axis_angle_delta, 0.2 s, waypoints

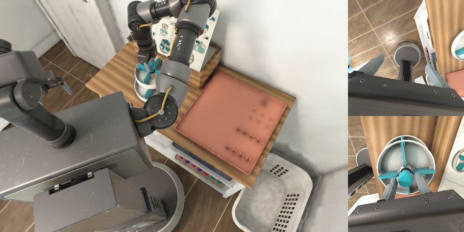R 458 -315 212, 0 0 -100, 76 -64 0, 48. L 371 110 312, 0 0 -100, 0 -100 0, 110. Base. Camera -242 -226 1003, 44 -11 -89, -35 -93 -6

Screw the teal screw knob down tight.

right position: 0.0 0.0 0.0; rotation: 0.00 0.00 1.00 26.7
left position: 0.0 0.0 0.0
base: 0.0 0.0 0.0
